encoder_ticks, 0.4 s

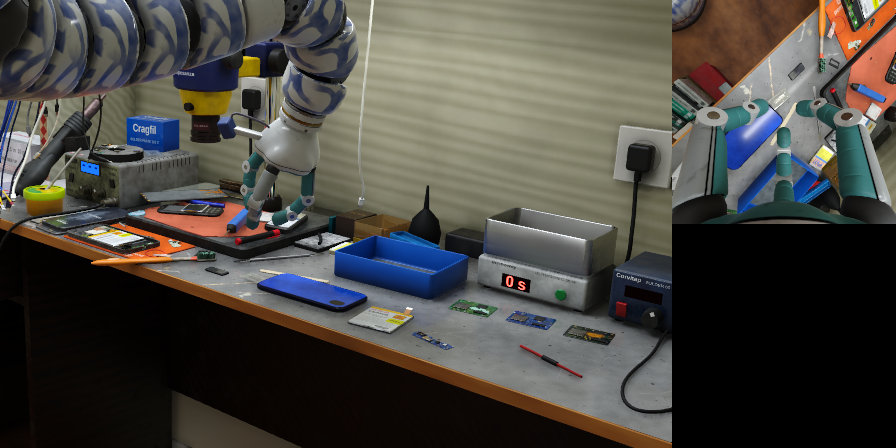R joints 41 9 -36 16 -37 -37 -28, 761 -27 110, 0 42 -91, 93 33 15, 35, tips 0 -29 146, 21 12 145, -21 12 145. Torso joints 649. Camera -135 -843 421, 77 59 -26, 61 -79 4
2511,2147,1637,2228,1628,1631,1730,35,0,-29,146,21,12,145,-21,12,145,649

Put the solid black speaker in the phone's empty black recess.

2459,2137,1646,2203,1595,1674,1718,42,0,-30,146,25,15,147,-25,15,147,649
